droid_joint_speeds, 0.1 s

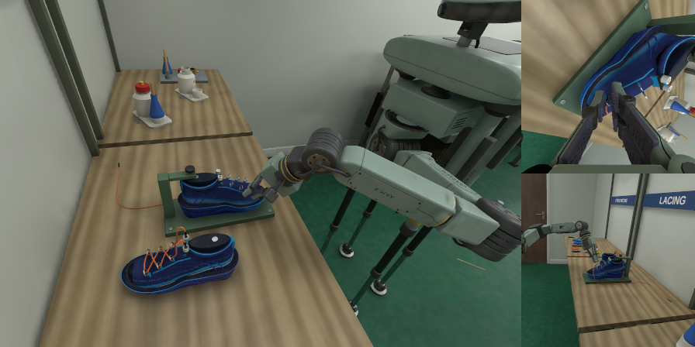R joints -70 97 72 116 66 68 -86, 699 -47 118, 26 -53 -81, 52 -63 58, 10. Torso joints 603. Base. Camera 954 359 577, -43 -64 -64, -87 48 10

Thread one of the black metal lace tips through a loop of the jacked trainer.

[0.01, 0.07, 0.09, 0.09, 0.08, -0.14, -0.38, 0.92, 0.000, 0.000, 0.000, 0.00]
